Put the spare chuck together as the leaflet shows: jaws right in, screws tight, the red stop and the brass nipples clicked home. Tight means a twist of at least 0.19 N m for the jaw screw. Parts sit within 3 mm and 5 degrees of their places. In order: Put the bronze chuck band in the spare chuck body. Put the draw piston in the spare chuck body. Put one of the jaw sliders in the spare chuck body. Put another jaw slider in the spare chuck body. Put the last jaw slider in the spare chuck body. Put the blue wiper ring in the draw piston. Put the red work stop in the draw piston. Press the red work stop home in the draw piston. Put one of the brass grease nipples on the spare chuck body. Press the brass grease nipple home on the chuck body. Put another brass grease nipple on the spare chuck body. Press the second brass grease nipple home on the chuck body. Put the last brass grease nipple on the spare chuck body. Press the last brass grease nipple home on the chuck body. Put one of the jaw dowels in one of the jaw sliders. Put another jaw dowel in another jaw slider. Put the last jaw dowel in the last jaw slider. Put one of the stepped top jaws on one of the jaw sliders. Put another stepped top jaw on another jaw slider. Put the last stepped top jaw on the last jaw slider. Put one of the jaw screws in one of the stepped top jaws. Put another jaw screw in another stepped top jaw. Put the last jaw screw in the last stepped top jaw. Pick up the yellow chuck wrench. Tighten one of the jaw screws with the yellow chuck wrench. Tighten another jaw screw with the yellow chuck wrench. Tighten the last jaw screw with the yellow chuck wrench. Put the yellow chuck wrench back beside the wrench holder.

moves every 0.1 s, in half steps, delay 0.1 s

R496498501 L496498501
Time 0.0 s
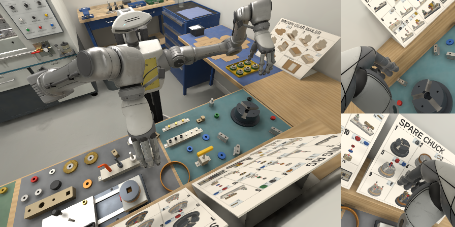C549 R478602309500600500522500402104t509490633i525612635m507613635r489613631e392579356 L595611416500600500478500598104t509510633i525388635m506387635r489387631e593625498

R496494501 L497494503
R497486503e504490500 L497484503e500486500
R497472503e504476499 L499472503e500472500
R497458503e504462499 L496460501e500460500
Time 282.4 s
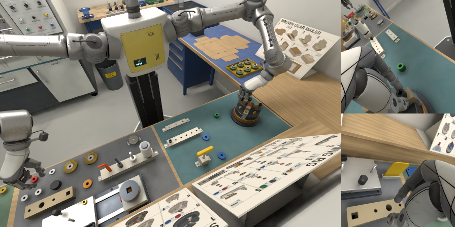C549 R366643299501600500471500404010t516533635i517571636m507547581r489543571e324553385 L592657409497600503596502528005t516464634i517433635m507452568r489453560e603568486

Lt499506500m500500502r500502505
Lm500501507
Lm500501505r500501506
Lm500503505r500501506
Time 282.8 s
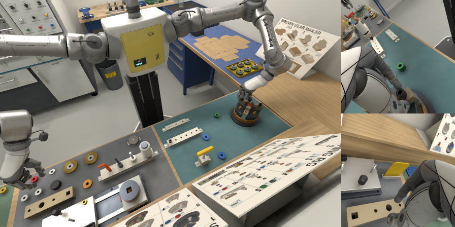C549 R366642299501600500471500404010t516533635i517571636m507547581r489543571e324553385 L592658409497600503596502528013t515469634i516428635m507452571r489455564e603569486

Lm499502504
L499498503r500501503
Lm500500502
Lm500499502
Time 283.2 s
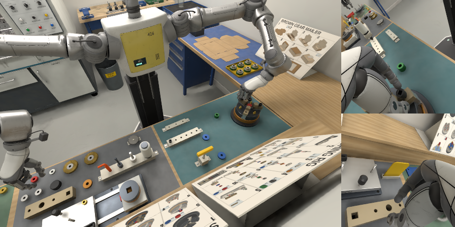C549 R366642299501600500471500404010t516533635i517571636m507547581r489543571e324553385 L592658409497600503596502528012t515470634i516428635m507455577r489456571e603568486

hold
L501492502
L501482502m500499501
L499470503m500499501
L499460503m500499501
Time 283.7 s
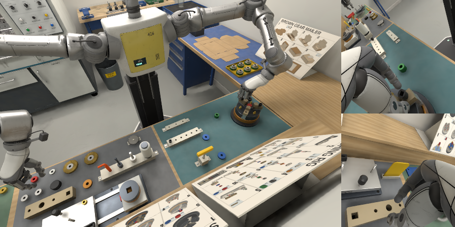C549 R366642299501600500471500404010t516533635i517571636m507547581r489543571e324553385 L593655409497600503596502528013t515470634i516428635m507454579r489456571e603568487

L485458495500494500500t500502500i500499500m500499501e496478506
L461468483500484500500e496480501
L437482469500474500500i500499500e497484499
L416494459499466498500e498488494
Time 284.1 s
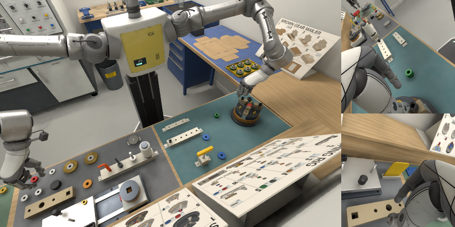C549 R366642299501600500471500404010t516533635i517571636m507547581r489543571e324553385 L589649407498600503595502532015t515472634i516427635m507453580r489456571e603564489

L406500455499462498500e499490485
L401506454497462499500e500496477
L402508452496460500500e499490470
L402512452496460500500
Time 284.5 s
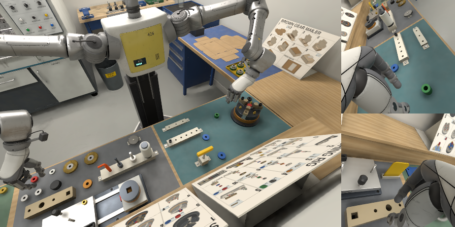C549 R366642299501600500471500404010t516533635i517571636m507547581r489543571e324553385 L569649396499600503582500558016t515472634i516426636m507453580r489456571e602562486

L403512453497462499500
L402512456498464501500e503522447
L403512458496464501500e507562452
L403514458496462500500e507594446
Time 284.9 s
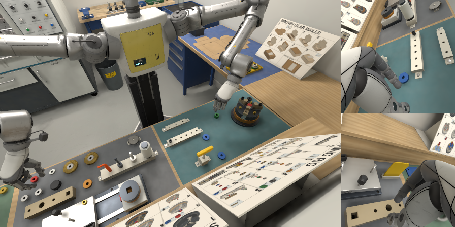C549 R365643299501600500471500404010t516533635i517571636m507547581r489543571e324553385 L549652387499600503563498578016t515472634i516426636m507453580r489456571e602561476

L404518455496462500500
L402518452494460500500
L402520452496460500500
L402520452496460500500
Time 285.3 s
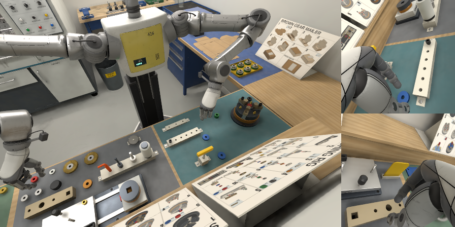C549 R366642299501600500471500404010t516533635i517571636m507547581r489543571e324553385 L530655377499600502540499592016t515472634i516426636m507453580r489456571e602580462

L402522452497460499500e449588384
L402524452497460499500e435580379
L402524452497460497500e420576379
L403528453497460497500e406572384
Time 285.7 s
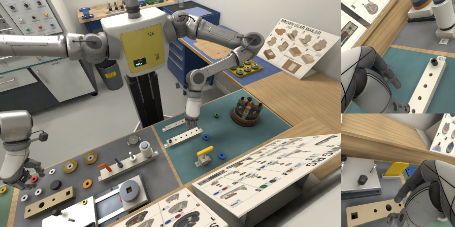C549 R365643299501600500471500404010t516533635i517571636m507547581r489543571e324553385 L510660366499600501513499599016t515472634i516426636m507453580r489456571e593598440

L406532457499460498500e400566395
L417536461499464498500e401562414
L432536468499468498500e410552434
L456532480497478499500
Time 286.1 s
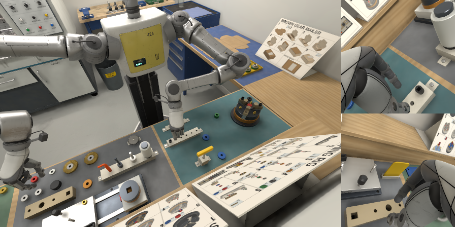C549 R365643299501600500471500404010t516533635i517571636m507547581r489543571e324553385 L492667357500600501486499599016t515472634i516426636m507453580r489456571e574611419

L478524493497486499500
L494512500
hold
hold
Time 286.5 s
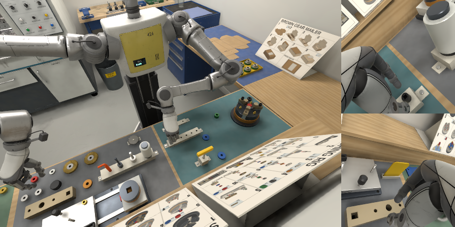C549 R365643299501600500471500404010t516533635i517571636m507547581r489543571e324553385 L488671355500600500478500597016t515472634i516426636m507453580r489456571e565617414

hold
hold
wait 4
L503500503
hold
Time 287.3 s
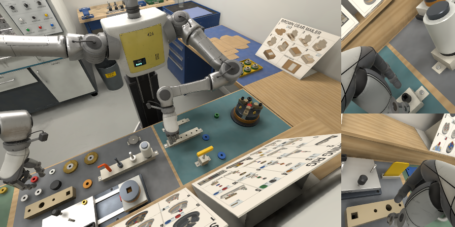C549 R365643299501600500471500404010t516533635i517571636m507547581r489543571e324553385 L488671355500600500478500598016t515472634i516426636m507453580r489456571e565617414

hold
hold
L501506502
L501514502
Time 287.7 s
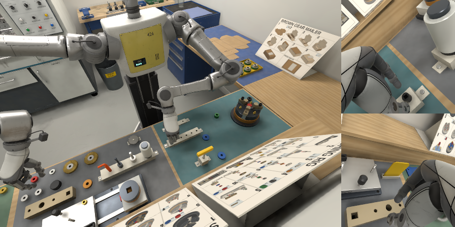C549 R365643299501600500471500404010t516533635i517571636m507547581r489543571e324553385 L488671355500600500478500598016t515472634i516426636m507453580r489456571e565617414

L499520503
L500518504
L500512504
hold
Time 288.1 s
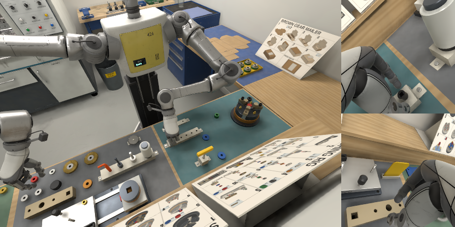C549 R365643299501600500471500404010t516533635i517571636m507547581r489543571e324553385 L488675355500600500478500598016t515472634i516426636m507453580r489456571e565620414

hold
Lt500497500i500502500
Lt501494500i500505500
Li500505500
Lt501495500i500506500
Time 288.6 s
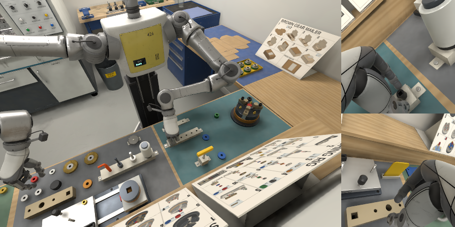C549 R365643299501600500471500404010t516533635i517571636m507547581r489543571e324553385 L488676355500600500478500598010t515468634i516429636m507453580r489456571e565620415

Lt501495500i501506500
Li501506500
Lt501495500i501506500
Lt500496499i500504499
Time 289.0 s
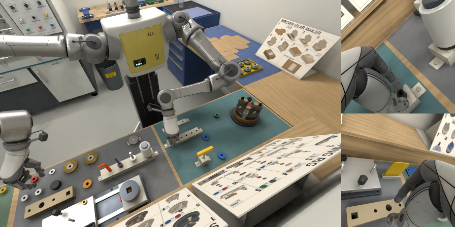C549 R365643299501600500471500404010t516533635i517571636m507547581r489543571e324553385 L488676355500600500478500598004t516464635i517435636m507453580r489456571e565620415

Lt501492497i501508497m500500497r500500498
Lt501488496i502512495r500500497
L501498502t501489496i502511496m500500496r500500497
L501490502t501488496i502512496m500500497r500500497
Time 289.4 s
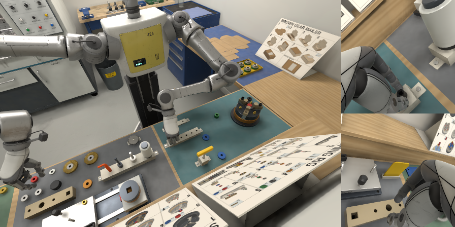C549 R365643299501600500471500404010t516533635i517571636m507547581r489543571e324553385 L488676355500600500478500598002t516463634i517436635m507453577r489456568e565620415

L501480502t501488496m500500497r500500497
L501470502t501488496m500500497r500500497
L501464502t501488497m500500497r500499497e503476490
L501462504e502472489
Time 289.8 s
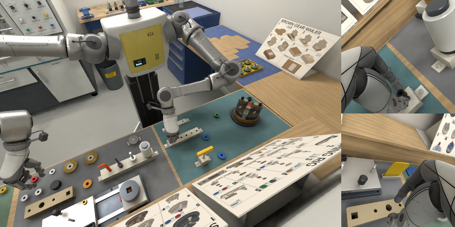C549 R365643299501600500471500404010t516533635i517571636m507547581r489543571e324553385 L488671355500600500478500598002t516463634i517436635m507453573r489456565e565619414

L503460503t501488496m500500497r500499497
L515456507500492500500t501488496m500500497
L532450511500482500500
L561450520500474500500t501488496m500499498r500499499
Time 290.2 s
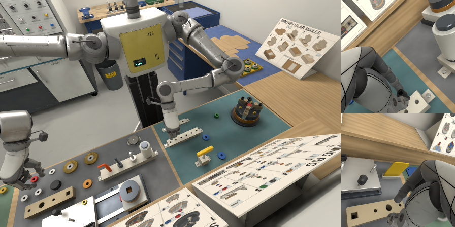C549 R365643299501600500471500404010t516533635i517571636m507547581r489543571e324553385 L489664355500600500476500597002t516463634i517436635m507452570r489455562e566614413

L585454527502470499500t501488496m500499498e546476532
L600464532502466499500t501488497r500499499e555478543
L603472534499466498500e555480550
L605478535499466498500
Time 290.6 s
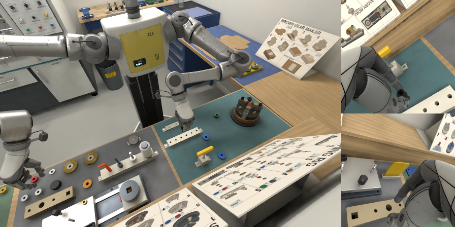C549 R366643299501600500471500404010t516533635i517571636m507547581r489543571e324553385 L507655361500600500454500589003t516463634i517436635m507451568r489454560e575609419

L607480534502464499500
L608484536502464499500
L607486534501466497500e548480563
L610488535499466498500e544474565
